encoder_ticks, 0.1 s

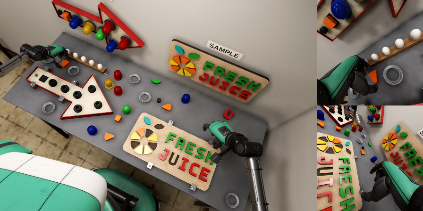R joints 47 75 -45 106 96 -59 -29, 478 -291 143, 0 0 -100, 64 77 0, 44, tips 15 6 125, 15 87 126, 7 43 74, -10 40 66, -21 39 60. L joints 62 72 -75 72 78 -35 12, 555 527 35, 1 0 -100, -99 -15 -1, 34, tips 15 -13 124, 15 -81 125, 6 -44 74, -10 -40 66, -22 -39 60. Torso joints 286. Base. Camera 158 -150 960, 39 12 -91, 43 -90 7
2588,2902,1541,3252,3141,1381,1723,44,15,6,125,15,87,126,7,43,74,-10,40,66,-21,39,60,2759,2869,1197,2863,2935,1650,2186,34,15,-13,124,15,-81,125,6,-44,74,-10,-40,66,-22,-39,60,286,0,0,2048

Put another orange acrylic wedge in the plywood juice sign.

2588,2902,1541,3252,3141,1381,1722,44,15,6,125,15,87,125,7,44,73,-10,41,66,-22,39,59,2745,2861,1195,2852,2931,1672,2188,34,15,-13,124,15,-81,125,6,-43,74,-10,-40,66,-21,-39,59,286,0,0,2048
